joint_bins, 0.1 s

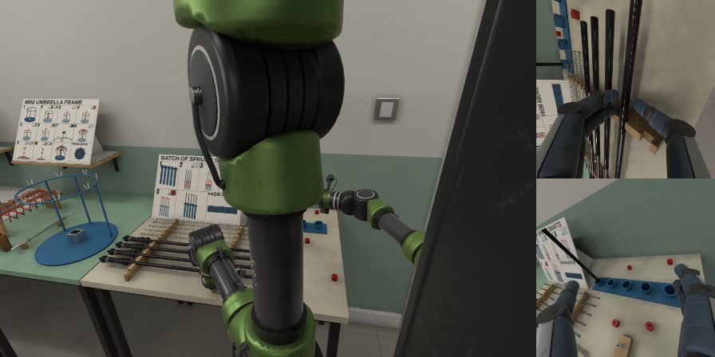R joints -28 25 65 81 -43 35, 693 206 908, 77 51 -39, 42 -86 -30, 126, tips 0 -75 146, 12 74 147, -12 74 147. L joints 43 -11 107 3 -92 -40, 416 436 754, 71 3 -71, -70 -3 -71, 20, tips 0 19 146, 12 -18 147, -12 -18 146. Torso joints 598. Base. Camera -180 155 1364, 89 21 -40, 22 -97 -2

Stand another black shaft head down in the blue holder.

128 128 128 128 128 128 255 128 128 128 128 128 128 128 128 128 128 128 128 128 128 128 25 128 128 128 128 128 128 128 128 128 128 128 128 128
